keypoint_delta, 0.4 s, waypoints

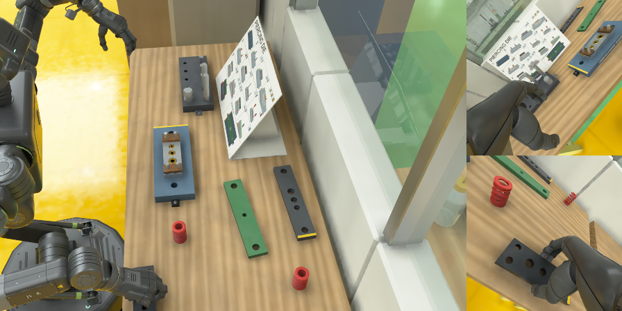R -210 1134 551, -1 100 0, 99 1 16, 49, tips 15 14 125, 24 79 125, 6 79 125, -9 41 58, -21 40 52. L -371 941 1328, 0 100 0, -98 0 18, 68, tips 15 -5 124, 23 -88 125, 6 -89 125, -10 -40 66, -21 -39 59. Base. Camera 1163, 1 74 67, 100 -1 0

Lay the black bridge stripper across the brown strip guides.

R486449574528501476475500523t504545485i498476495m500476493r499501499l500502498 L499500501496500500505500499t500500500i500500500r500500500l500500499
